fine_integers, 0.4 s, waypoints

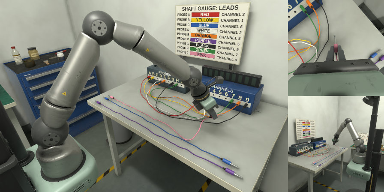R 582 -332 92, 42 -28 -87, -55 -84 0, 12. Base. Camera -68 -597 557, 60 64 -47, 70 -71 -7
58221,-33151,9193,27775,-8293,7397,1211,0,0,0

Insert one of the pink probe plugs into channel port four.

63964,-25516,8730,30057,-1347,8105,12,-2,0,1
